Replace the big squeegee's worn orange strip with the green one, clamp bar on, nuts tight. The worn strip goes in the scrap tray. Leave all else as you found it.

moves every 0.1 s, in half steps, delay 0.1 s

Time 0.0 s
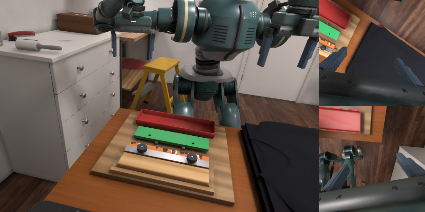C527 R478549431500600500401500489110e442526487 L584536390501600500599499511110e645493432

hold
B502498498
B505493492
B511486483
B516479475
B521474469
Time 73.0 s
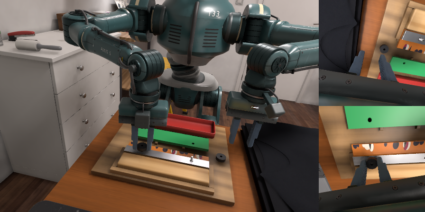C527 R495588358500600499600500510024e441526412 L558581361500600500402500520035e626516389

R500496500500436500500
R500496500500474500500
R500496500
hold
hold
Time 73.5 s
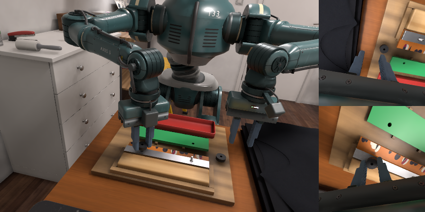C527 R495587359500600500588500547024e441526412 L557581361500600500402500520035e626516389

hold
R500488500
R500478500500502500500
R495476505500506500500
R487484514500514500500
R479490522500524500500
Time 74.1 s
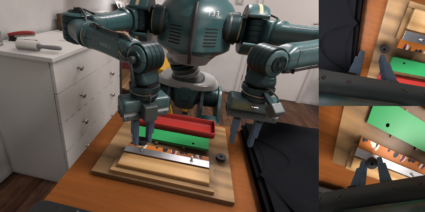C527 R494583359500600500590500544024e441525412 L558581361500600500402500520035e626516389

R474496528502532498500e468494520
R471500531502534498500e462492525
R469500533500536500500
R469502533500536502500
R469502533502536500500
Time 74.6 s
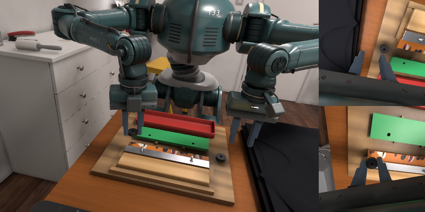C527 R487583367500600499599500516024e432523418 L558581361500600500402500520035e626516389

R469504533502536500500
R469506533500534500500 L498502498
R474520528500530500500 L488508487
R479536522500526500500 L474518475
R487548514502514500500 L457528459
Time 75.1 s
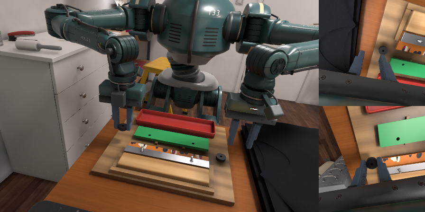C527 R479586375500600499599500485024e424525425 L556582359500600500402500520035e625516388

R495550505 L448532451
R500538500500500500500 L453528458
R500524498 L469520470500500502500
R500510500 L483510484
hold
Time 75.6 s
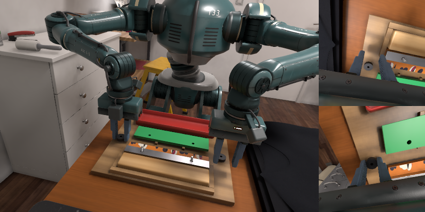C527 R478595376500600500598500481025e423529427 L546588349500600500402500520035e612520383

L498500500
hold
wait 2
R500502500500500500510
hold
hold
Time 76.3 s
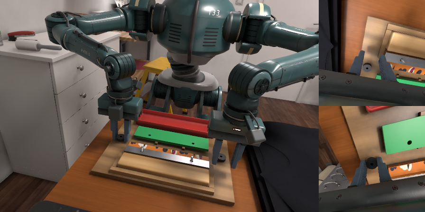C527 R478595376500600500598500481025e423530427 L545589349500600500402500520035e611521383

hold
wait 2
R500488500
R500470498
R496462479e506478491
R492472449e518480479
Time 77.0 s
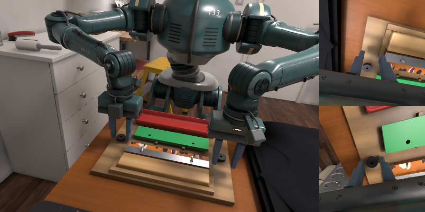C527 R478593376500600500598500481034e423529427 L545589349500600500402500520035e611521383

R488484435
R489494441
R492498460 L500500500
R496500481
hold
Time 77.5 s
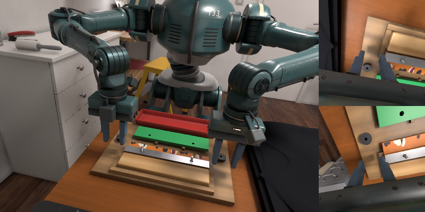C527 R476589363500600500598500481034e428526421 L545589349500600500402500520035e611521383

hold
hold
R500508500 L500508498
R500514500 L500516498
R500518500 L500518500500500498500
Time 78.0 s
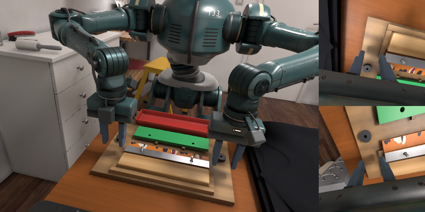C527 R476590362500600500598500481034e428526421 L545590349500600500402500520035e611521383

R502514500 L500516500
R506510499 L496510501
R511504498 L491504502
R513500498 L487500502
R511496498 L487496502
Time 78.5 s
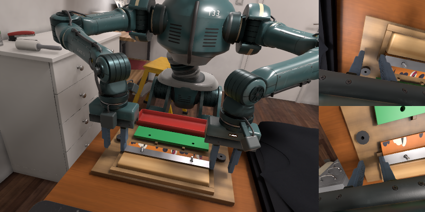C527 R477592362500600500598500481034e429528420 L544592349501600500402501520034e610523382

R511486498 L489484502
R511472498 L489470502
R510462500 L489462504
R509460496 L490462500
R505472474 L485474481
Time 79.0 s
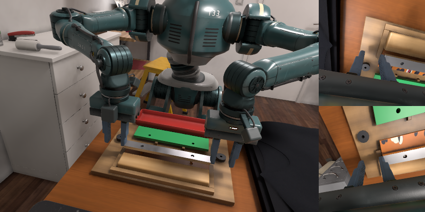C527 R477587362499600500598501481033e430526420 L544587349502600500402502520034e609521382

R501490455 L481488460
R501512453 L480512457
R503526462 L482526468
R506526479 L487528483
R508520491e507504495 L489520496
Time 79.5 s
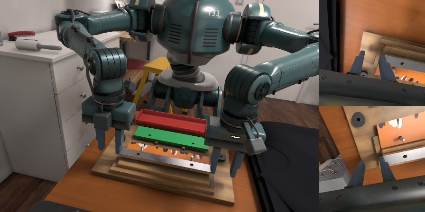C527 R475588353499600501598502481033e435526416 L542588340502600500402502520034e603521381

R509510498 L489510502
hold
hold
R502500500 L498500500
R493500503 L508500502
R495500513 L512500511e520490502
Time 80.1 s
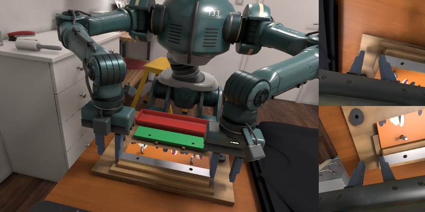C527 R475590353499600500598501481034e435527416 L542590340502600500402502520034e602523381

R499500526 L512500523e524488505
R506504542 L511504539e529498506
R508510553 L511510549e535500507
R509512547 L509512547
R508508532 L506508534
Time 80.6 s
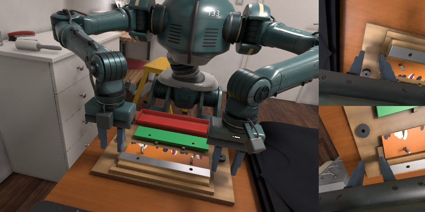C527 R476591361500600500598500481034e429527420 L545591347500600500402500520035e609522382

R505506517 L505504517
hold
L500500500
R500500500
L500502500
R500504502 L500506500
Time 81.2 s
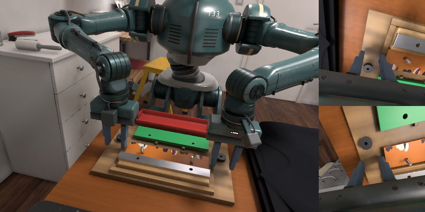C527 R477592365500600500598500481034e427528422 L546592352500600500402500520035e612522383

R500508502 L498508500500500502500
R502506500 L494506501
R509502498 L491502502
R513500496 L487500504
R513498496 L487498504
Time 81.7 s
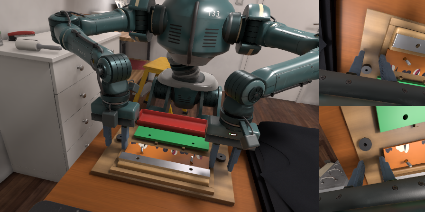C527 R477593365500600500598500481034e428529422 L545594352500600500402500520035e611523383

R511484498500498500500 L489484502
R511466498500498498500 L489466502
R511452498 L491452504
R511452504 L492452509
R517464526e491478506 L495466527
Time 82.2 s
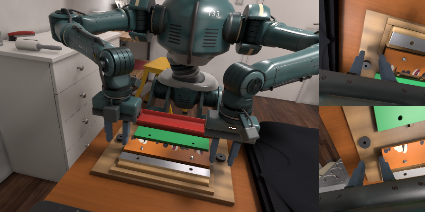C527 R478588365498600501598502481033e428526421 L544588352501600500402501520034e611520383

R522482553 L501482555
R527494581 L506492583
R530500596 L509498600
R533502604 L509502608
R533504604 L510504606
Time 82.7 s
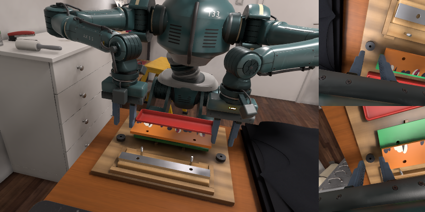C527 R481584380498600500598502481033e422524427 L547584367501600500402501520033e618518385

R531508600501500496500e479504524 L511508602e526498511
R529512591e482500519 L508514593e519500508
R527514572e487504514 L505514576
R522514555 L501514557
R517506530 L495506534
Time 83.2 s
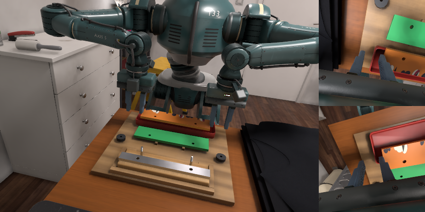C527 R485587404498600500598502481033e417525433 L552587391502600499402502520033e625518388

hold
hold
hold
R510516500 L489516504
R510532500 L491532504
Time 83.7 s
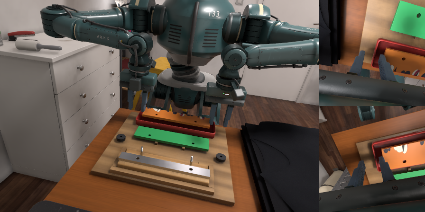C527 R486588408498600501598502481033e416526433 L553588395502600500402502520033e625519388

R510532500 L491532504
R511522498 L489520502499500504500
R511512498 L489510502
hold
hold
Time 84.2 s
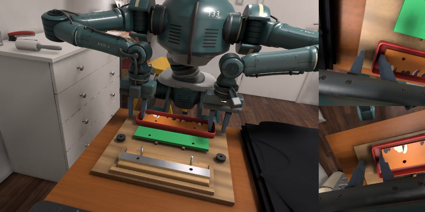C527 R486594408498600501598502481033e417529433 L553594395502600500402502520033e624522388

R500498500 L500500500
R493494503 L508496500
R493478503 L508480500
R494464497 L501464494
R493466472 L493466472
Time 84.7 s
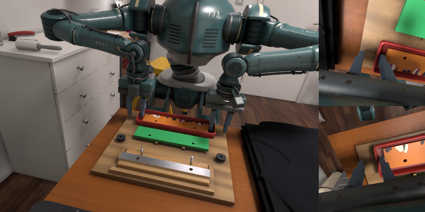C527 R485593409499600500598501481034e415528435 L554594395500600500402500520035e627521389

R489480443 L488480445
R483494419 L487494422e485490493
R481502411 L486502414
R483504421 L488504424
R488504445 L490504447
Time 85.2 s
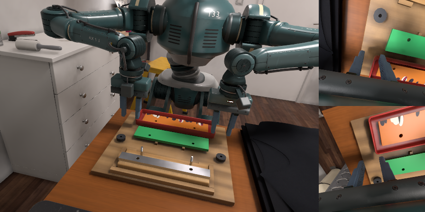C527 R482588394500600501598500481034e417526432 L551588380500600500402500520035e624519388

R493502472e505494493 L495502473
hold
L500500498
R500502500
L500502500
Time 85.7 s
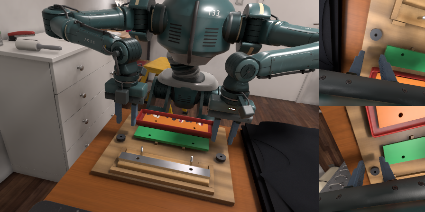C527 R480588386500600501598500481034e419525430 L550589373500600500402500520035e622519387

R500512500498500500500 L500510500
R500524500 L500520498500502500500
R500526500 L498524498
R502520498 L498522500
R506512499 L496512501
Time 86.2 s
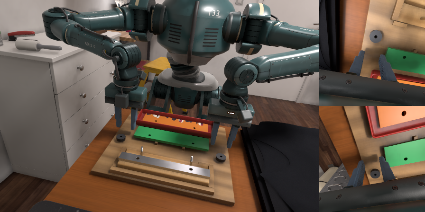C527 R480592386500600500598500481034e419527430 L550592373500600500402500521035e622520387

R511504498 L492504500
R511500498 L487500502
R511496498 L487496504
R511478498 L487476504
R509456494 L488456498
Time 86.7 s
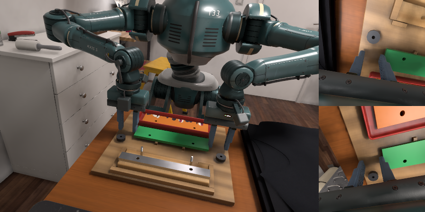C527 R482594386499600500598501481033e421528429 L549594373501600500402501521034e620521386

R505448473 L486448477
R500458447 L481458453501500504500
R494478425 L475476432
R494492417499498496500 L474492424
R496498428e530496471 L476500434
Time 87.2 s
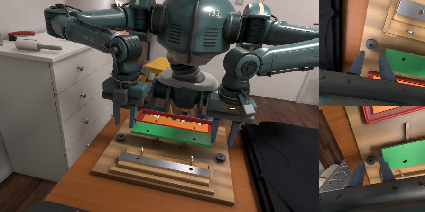C527 R480585376498600501598502481033e423524425 L547585364501600500402501520033e617518385

R499500445 L479500451
R503498466 L483498472
hold
hold
hold
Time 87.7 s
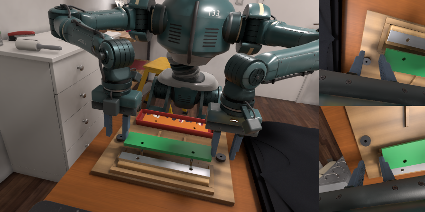C527 R478585365498600501598502481033e428524421 L544585352502600500402501520034e611519383

R511504498 L489504502
R511512498 L490512500
R511518498 L491518502
R510522500 L491522504
R510524500 L491524504
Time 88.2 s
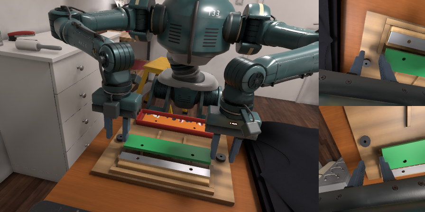C527 R478587365498600500598502481033e428525421 L544587352501600500402501520034e611520383

R511524498 L491526502
R511520498 L491522502
R510516500 L491516502
R510508500 L489506502
R511502498
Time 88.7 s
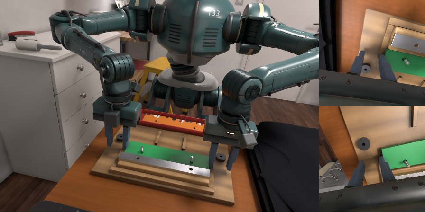C527 R478593365499600500598502481034e429528421 L545593352501600500402501520034e610523383

hold
hold
R500500500 L500498502
R492496500 L508496500
R489486494498500498500 L508486489
R489476482 L502476478
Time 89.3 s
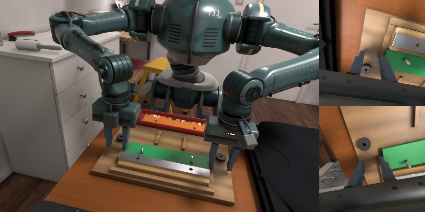C527 R477593365500600500598500482034e428529422 L545593352500600500402500521035e611523383

R489476461 L494474460
R490480447 L490480449
R489486451 L489486451
R491490464e522488482 L493492464
R496494479 L496496481
